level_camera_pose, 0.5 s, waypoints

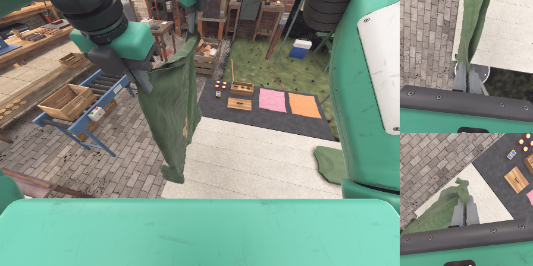R -29 186 645, -11 95 28, 69 -13 71, 3. L -125 184 262, 6 97 25, 97 0 -25, 3. Base. Head 0 54. Camera 915, 0 81 58, 100 0 0
R493546411489595528569487571003 L469546316506597525597500475003 B500500500 E500500

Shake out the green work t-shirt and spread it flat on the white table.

R493546411489595528569487571000 L469546316506597525597500475000 E500499
